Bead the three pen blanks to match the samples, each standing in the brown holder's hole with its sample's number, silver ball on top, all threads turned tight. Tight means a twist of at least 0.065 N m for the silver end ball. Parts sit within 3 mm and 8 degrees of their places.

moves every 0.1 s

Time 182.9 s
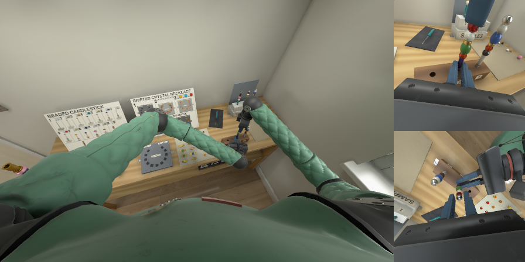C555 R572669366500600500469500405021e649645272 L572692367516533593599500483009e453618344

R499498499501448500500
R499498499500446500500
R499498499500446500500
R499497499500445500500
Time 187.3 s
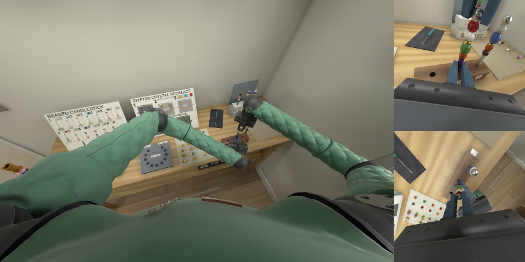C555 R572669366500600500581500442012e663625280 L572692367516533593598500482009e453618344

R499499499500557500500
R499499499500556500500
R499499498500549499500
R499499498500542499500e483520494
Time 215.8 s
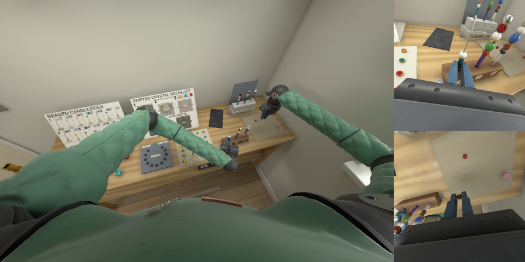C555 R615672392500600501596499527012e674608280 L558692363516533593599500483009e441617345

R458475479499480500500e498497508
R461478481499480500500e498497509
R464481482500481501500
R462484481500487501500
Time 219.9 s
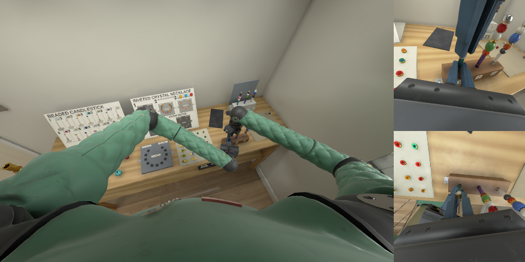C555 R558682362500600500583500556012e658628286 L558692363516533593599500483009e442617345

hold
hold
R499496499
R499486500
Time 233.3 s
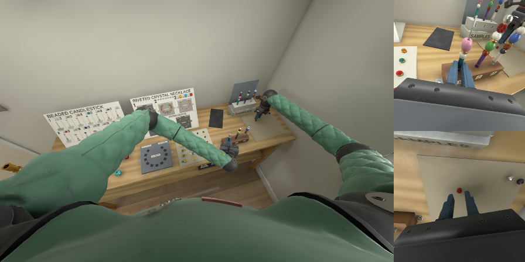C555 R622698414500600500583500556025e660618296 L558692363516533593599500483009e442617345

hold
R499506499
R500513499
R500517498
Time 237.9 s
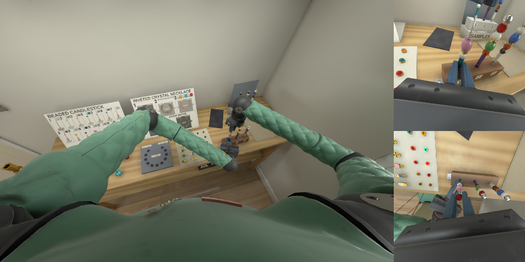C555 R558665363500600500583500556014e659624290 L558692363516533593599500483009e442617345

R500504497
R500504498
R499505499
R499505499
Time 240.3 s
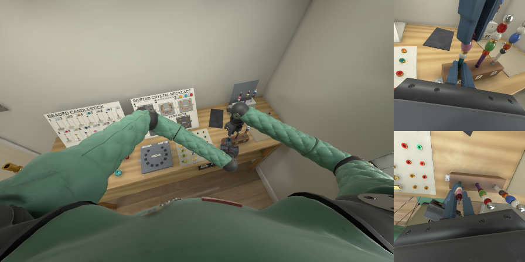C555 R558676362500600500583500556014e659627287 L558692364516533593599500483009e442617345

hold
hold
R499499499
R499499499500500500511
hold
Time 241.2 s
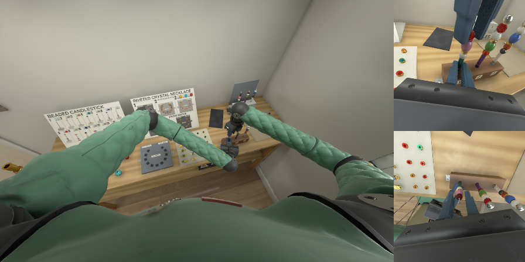C555 R558675362500600500583500556025e659627287 L558692363516533593599500483009e442617345

R502471500
R507462504500501500500
R514463509500507500500
R519475513500520500500
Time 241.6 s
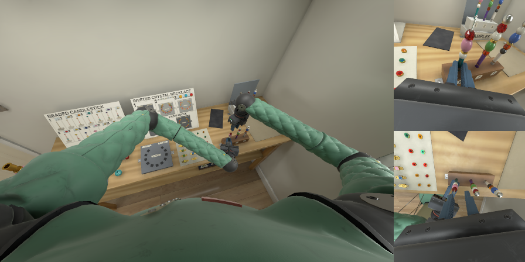C555 R562661365500600500587500550025e661623290 L558692363516533593599500483009e442617345

R526488519500530500500
R534500525500532500500
R542505530500532500500
R544510531500532499500
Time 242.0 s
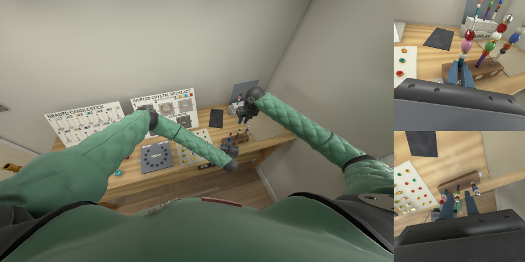C555 R577662376499600500600501507025e663622286 L558692363516533593599500483009e442617345

R543513531500530499500
R542516531501524500500
R544518531501518500500
R544518531501515499500
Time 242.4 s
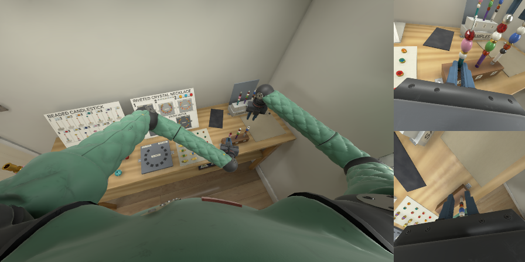C555 R595669389499600500597501475025e664622284 L558692363516533593599500483009e442617345

R544518531501515499500
R544518532501515499500
R543517532500515500500
R544518532500515500500
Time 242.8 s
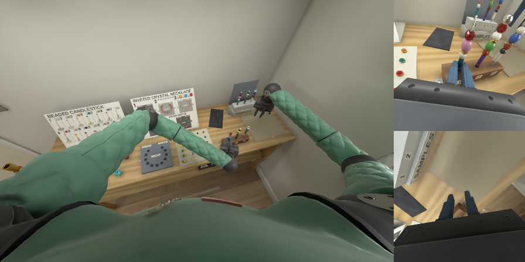C555 R613677403499600499589500454025e663622286 L558692363516533593599500483009e442617345

R544518531501515499500
R543518531501515499500
R544518532501515499500
R544518532501515499500e483501526
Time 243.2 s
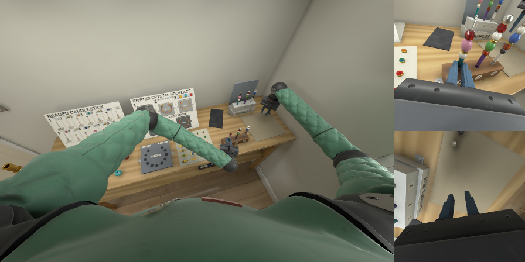C555 R632685416500600499577500436025e659623291 L558692363516533593599500483009e442617345

R543518532501515499500e482500529
R543517532501515499500
R541516530501514500500
R535513526501513500500
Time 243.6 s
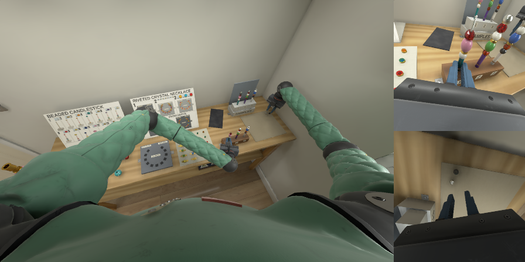C555 R649693428499600499562500421025e653623301 L558692363516533593599500483009e442617345

R527512520501510499500
R517513513
R509511507
R503506502500500499500
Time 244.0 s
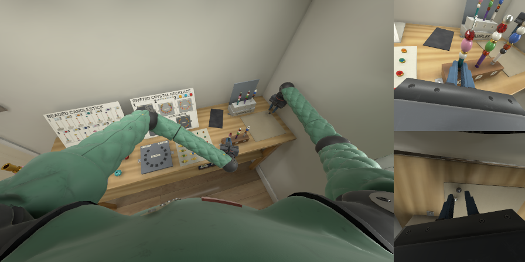C556 R656698433499600500556500417025e648622307 L558692363516533593599500483009e442617345

R500500500
hold
hold
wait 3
R499497499
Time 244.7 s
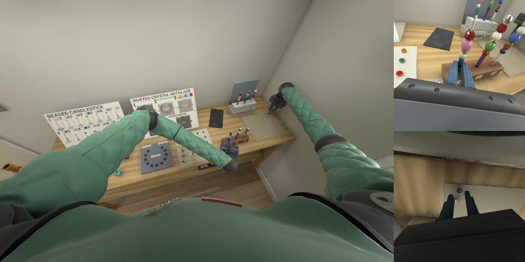C556 R656699434500600500556500417025e647622308 L558692363516533593599500483009e442617345

R499496499
hold
hold
hold
R500505499
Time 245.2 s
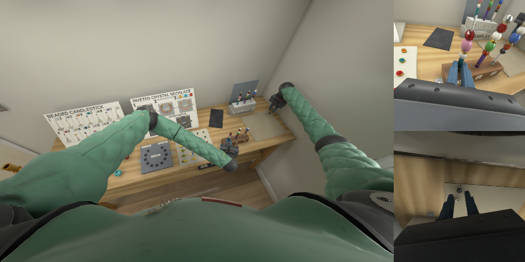C556 R656698434500600500556500417025e647622308 L558692363516533593599500483009e442617345

R500513499
R499517498
R498515499
R498512499
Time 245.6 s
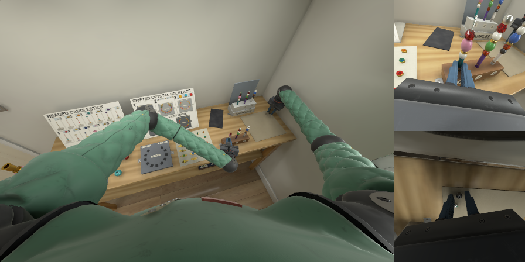C556 R656706434500600499556500417025e645624309 L558692363516533593599500483009e442617345

R499507499
hold
hold
R499498498501500500485
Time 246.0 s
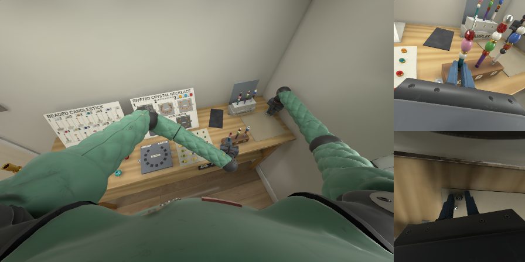C556 R656707434500600500556500417025e644624310 L558692363516533593599500483009e442617345

hold
hold
hold
hold
hold
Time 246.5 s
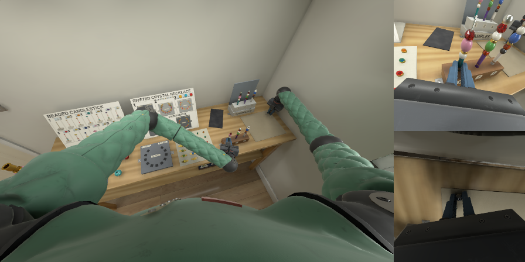C556 R656707434500600500556500417015e644625309 L558692363516533593599500483009e442617345

R499486498
R497474497
R491467492500499500500
R481470486500497500500e509496493
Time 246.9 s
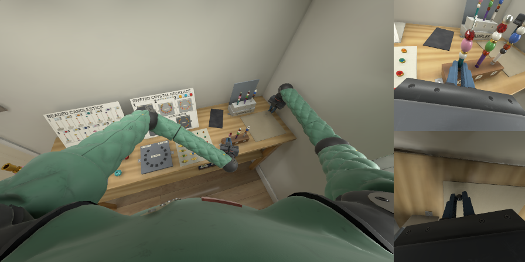C556 R654698432500600500557500418015e647624306 L558692363516533593599500483009e442617345

R473476480500489500500
R469481477499481500500
R463484473499477500500
R458482470500478501500
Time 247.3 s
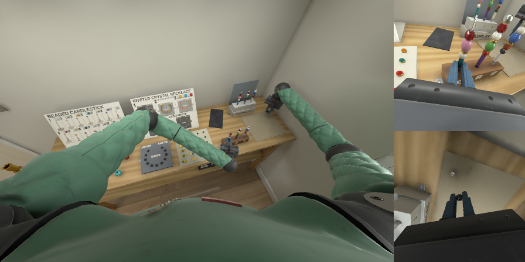C555 R640691422501600500576500435015e655623298 L558692363516533593599500483009e442617345

R455481468500478501500
R456482467499479501500
R455481467499478500500
R455482468499479500500e507496493
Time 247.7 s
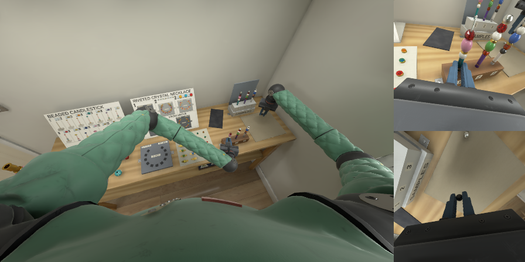C555 R623684410500600501592500460015e661623289 L558692363516533593599500483009e442617345

R455481468499478500500
R455481468499478501500
R456481468500479501500
R455481468500479500500
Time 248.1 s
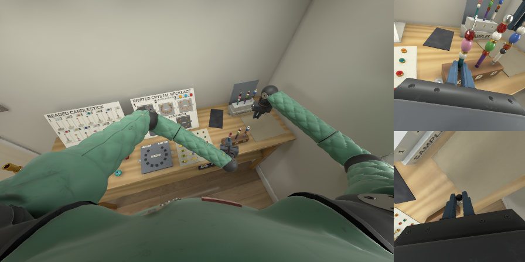C555 R605677397500600501599500490015e665620285 L558692363516533593599500483009e442617345

R454481467500478500500
R455481468499478500500
R456482468499478500500
R455481469499478501500
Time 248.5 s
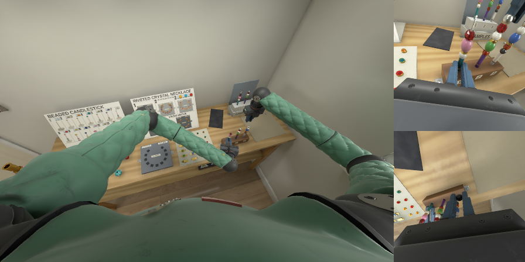C555 R587670384501600500598499520015e665619285 L558692363516533593599500483009e442617345

R455482468500479501500
R455481468500479500500
R458482469500478500500
R461484472499479500500
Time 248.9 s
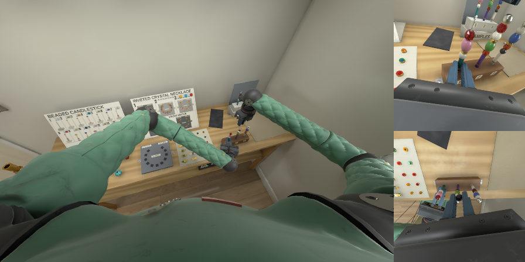C555 R570663372500600501587500549015e664620288 L558692363516533593599500483009e442617345

R464492475499487500500
R468499478500495500500
R474505481
R483508487
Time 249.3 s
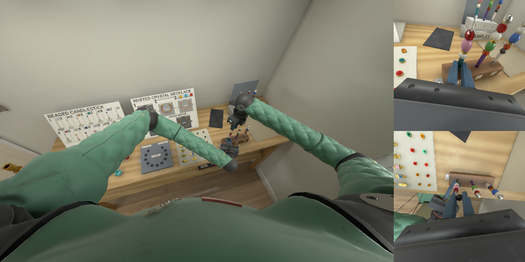C555 R560663364500600501583500556015e660624290 L558692363516533593599500483009e442617345

R491506492
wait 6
R499499499
hold
hold
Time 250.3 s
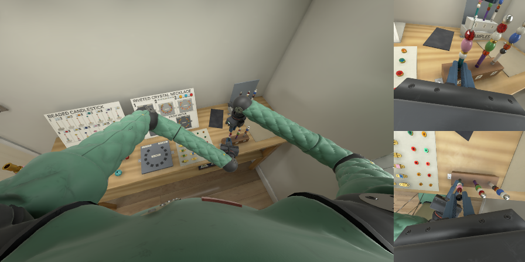C555 R558665363500600500583500556015e659626289 L558692363516533593599500483009e442617345

hold
R499500499
R500502498
R500504497
R500504497
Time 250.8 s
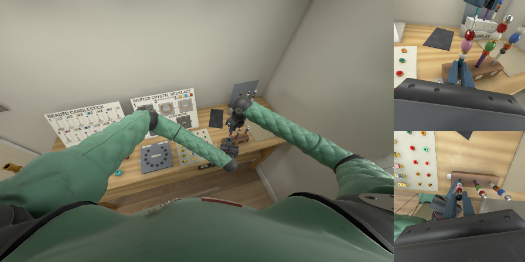C555 R558666362500600500583500556015e659626289 L558692363516533593599500483009e442617345

R499504498
R499504499
R499505500
R499505500
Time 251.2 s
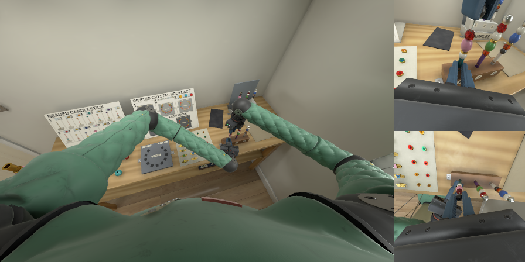C555 R558669362500600500583500556015e659626288 L558692363516533593599500483009e442617345

R499504499
R499504499
R499505499
R499505499
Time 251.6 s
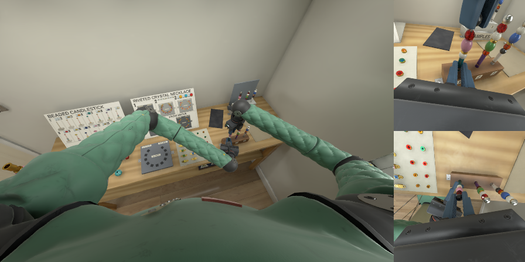C555 R558671362500600500583500556015e658627288 L558692363516533593599500483009e442617345

R499505499
hold
R499500498
hold
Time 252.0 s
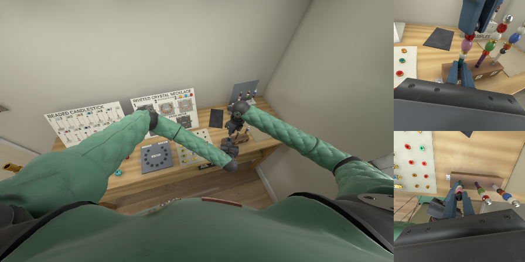C555 R558673362500600500583500556015e658628287 L558692363516533593599500483009e442617345

hold
R499499499500500500511
hold
hold
hold
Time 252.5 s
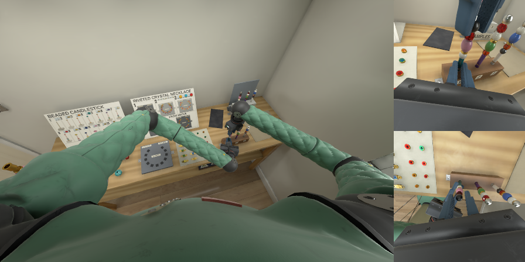C555 R558673362500600500583500556026e658628287 L558692363516533593599500483009e442617345

R499498499
R500489500
R502478501
R510473508
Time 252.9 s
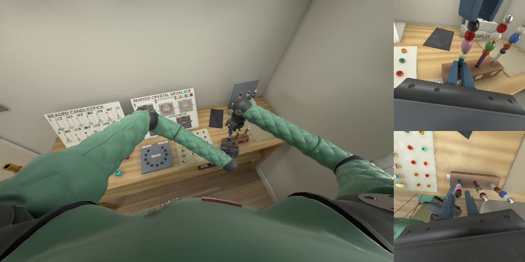C555 R559668363500600500583500556026e659626288 L558692363516533593599500483009e442617345

R520475516500500500497
R531484524
R537495528
R541504531
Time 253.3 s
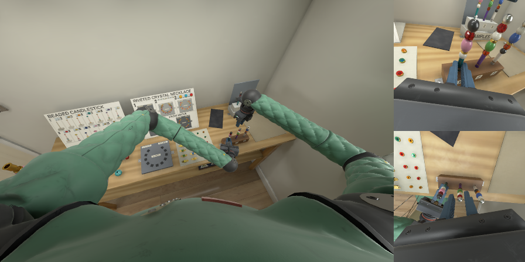C555 R572663373500600500583500556023e664620288 L558692363516533593599500483009e442617345

R541508532
R541512532
R542515533
R541517532
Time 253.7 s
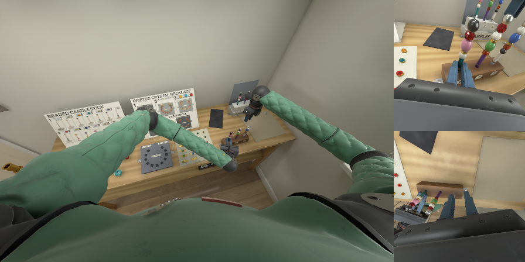C555 R587668385499600500583501556023e667616287 L558692363516533593599500483009e442617345

R539517531
R541517531
R541517531
R541517532
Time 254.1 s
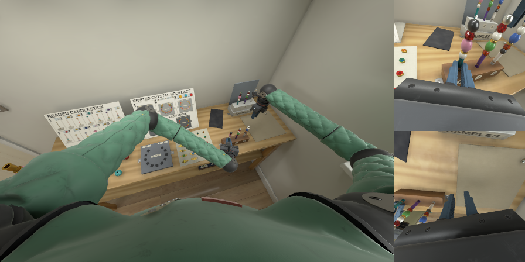C555 R606677400499600500583501556023e667614289 L558692363516533593599500483009e442617345

R540517532
R540517532
R540516531
R541516532
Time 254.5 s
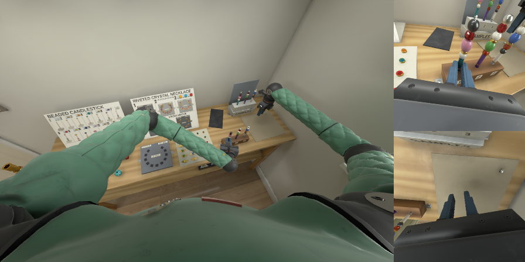C555 R623684414499600500583501556023e664615293 L558692363516533593599500483009e442617345

R540516531e484501525
R540517531
R540516531
R536515529
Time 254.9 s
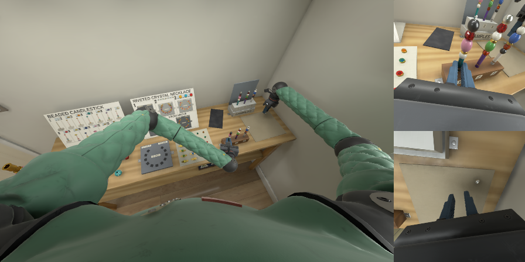C555 R640692427499600500583501556023e659615301 L558692363516533593599500483009e442617345

R531513525
R521513517
R513513510
R505509504
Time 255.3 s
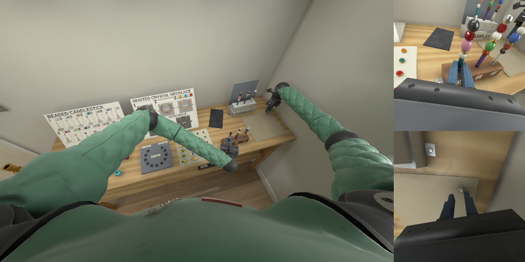C556 R648698433499600500583501556023e653615308 L558692363516533593599500483009e442617344

hold
hold
hold
hold
hold
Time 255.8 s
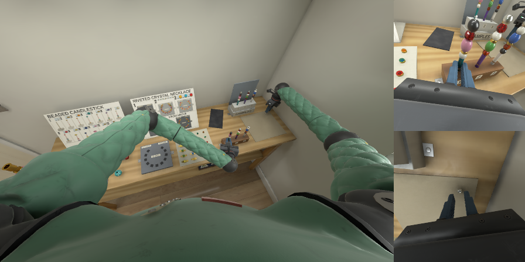C556 R648699433500600500583500556023e652615309 L558692363516533593599500483009e442617345

R499505499
R499512499
R499516499
R499515499
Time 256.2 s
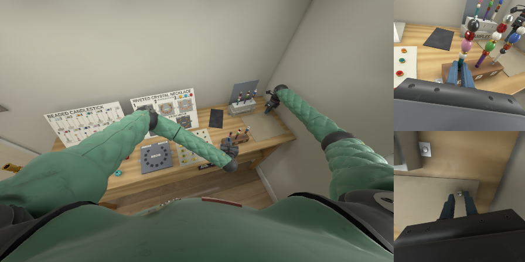C556 R649703434500600500583500556023e651617309 L558692363516533593599500483009e442617345

R499512498
R499507498
R500502499
R499499499
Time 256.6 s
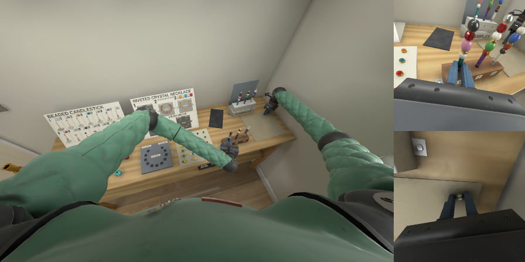C556 R648708433500600500583500556023e649619310 L558692363516533593599500483009e442617344

hold
R499498499500500500487
hold
hold
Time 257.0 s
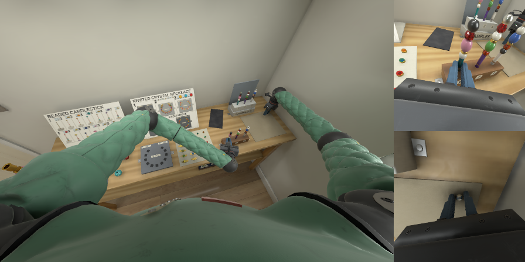C556 R648708434499600500583500556021e649619310 L558692363516533593599500483009e442617344

hold
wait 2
R499497498500500499496
hold
hold
